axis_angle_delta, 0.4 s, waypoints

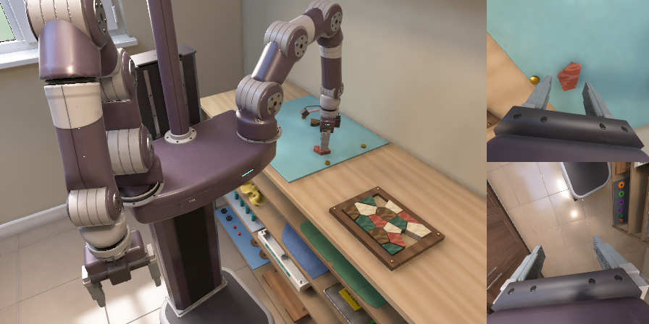R 247 -301 1067, 0 0 -100, 26 96 0, 94. L 20 556 917, 0 0 -100, -64 77 0, 61. Base. Camera 680 -346 1645, -63 48 -60, 62 78 -2

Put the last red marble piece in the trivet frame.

right position: 0.0 0.0 0.0
left position: 0.0 -0.2 -2.5; rotation: -0.12 -0.01 0.99 0.5
base: 0.0 0.0 0.0
